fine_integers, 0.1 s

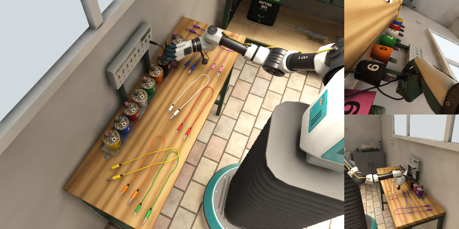R 654 -349 126, 97 -8 -24, 12 98 18, 2, tips 17 34 106, 19 57 109, 6 45 62, -10 44 56, -23 42 51. Base. Camera 332 483 1064, 16 -48 -86, -95 -31 -1
65431,-34891,12571,2389,17997,748,186,1735,3398,10634,1911,5688,10880,650,4480,6206,-1024,4355,5595,-2251,4227,5099,0,0,0

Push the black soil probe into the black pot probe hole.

65345,-34773,12524,2098,18224,334,0,1882,4330,10223,2011,4788,10380,647,4478,6214,-1031,4359,5600,-2213,4226,5102,-3,-3,0
